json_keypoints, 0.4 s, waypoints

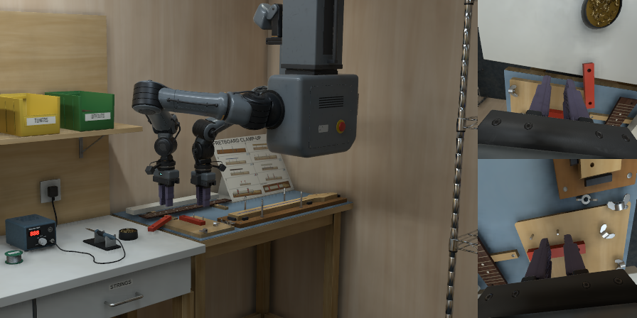R 431 112 985, -1 0 -100, -100 0 1, 24. L 402 318 1024, 0 0 -100, 100 0 0, 24. Base. Camera -1530 1867 1588, 70 -70 -16, -70 -71 1
{"right": {"points": [431.2, 112.1, 1105.5, 452.3, 111.9, 985.3, 408.8, 111.8, 985.6]}, "left": {"points": [401.8, 318.2, 1144.1, 423.6, 317.7, 1024.2, 380.1, 317.8, 1024.1]}, "base": [0.0, 0.0, 0.000]}

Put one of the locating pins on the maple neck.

{"right": {"points": [429.0, 113.1, 1053.1, 450.5, 113.4, 933.1, 407.0, 113.3, 933.2]}, "left": {"points": [402.0, 318.1, 1144.1, 423.8, 317.5, 1024.2, 380.3, 317.6, 1024.1]}, "base": [-0.1, -0.1, 0.000]}
